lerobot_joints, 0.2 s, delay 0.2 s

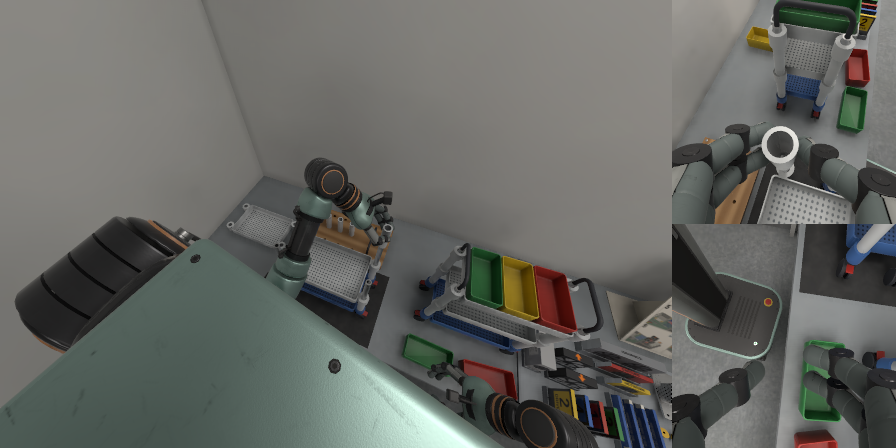R joints -34 14 135 36 -95 -7, 231 -169 215, -1 42 -91, 94 32 14, 30, tips 0 -24 145, 12 23 146, -12 23 147. L joints 6 -1 130 37 -110 44, 447 101 389, 30 -57 -76, -91 -41 -5, 15, tips 0 16 145, 12 -15 146, -12 -18 147. Torso joints 879. Base. Head 33 55. Camera 112 39 878, 48 31 -82, 55 -84 0
{"right_j1.pos": -34.2, "right_j2.pos": 14.3, "right_j3.pos": 135.3, "right_j4.pos": 36.4, "right_j5.pos": -95.2, "right_j6.pos": -6.7, "right_grip.pos": 23, "right_thumb_x.pos": 0.0, "right_thumb_y.pos": -23.8, "right_thumb_z.pos": 145.1, "right_index_x.pos": 11.5, "right_index_y.pos": 23.0, "right_index_z.pos": 146.4, "right_middle_x.pos": -11.5, "right_middle_y.pos": 22.7, "right_middle_z.pos": 146.8, "left_j1.pos": 6.3, "left_j2.pos": -0.9, "left_j3.pos": 130.0, "left_j4.pos": 36.6, "left_j5.pos": -110.3, "left_j6.pos": 44.3, "left_grip.pos": 12, "left_thumb_x.pos": 0.0, "left_thumb_y.pos": 15.9, "left_thumb_z.pos": 144.5, "left_index_x.pos": 11.5, "left_index_y.pos": -14.8, "left_index_z.pos": 145.7, "left_middle_x.pos": -11.5, "left_middle_y.pos": -17.7, "left_middle_z.pos": 146.5, "t1.pos": 878.8, "forward.pos": 0.0, "left.pos": 0.0, "turn_left.pos": 0.0, "pan.pos": 33.0, "tilt.pos": 55.0}

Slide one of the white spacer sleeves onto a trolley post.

{"right_j1.pos": -34.2, "right_j2.pos": 14.4, "right_j3.pos": 135.3, "right_j4.pos": 36.5, "right_j5.pos": -95.2, "right_j6.pos": -6.7, "right_grip.pos": 24, "right_thumb_x.pos": 0.0, "right_thumb_y.pos": -23.9, "right_thumb_z.pos": 145.1, "right_index_x.pos": 11.5, "right_index_y.pos": 23.7, "right_index_z.pos": 146.2, "right_middle_x.pos": -11.5, "right_middle_y.pos": 22.9, "right_middle_z.pos": 146.0, "left_j1.pos": 5.0, "left_j2.pos": -0.7, "left_j3.pos": 129.3, "left_j4.pos": 36.4, "left_j5.pos": -108.6, "left_j6.pos": 43.1, "left_grip.pos": 0, "left_thumb_x.pos": 0.0, "left_thumb_y.pos": 3.5, "left_thumb_z.pos": 139.3, "left_index_x.pos": 11.5, "left_index_y.pos": -6.6, "left_index_z.pos": 142.6, "left_middle_x.pos": -11.5, "left_middle_y.pos": -3.7, "left_middle_z.pos": 141.4, "t1.pos": 878.8, "forward.pos": 0.0, "left.pos": -0.1, "turn_left.pos": 0.0, "pan.pos": 33.0, "tilt.pos": 55.0}
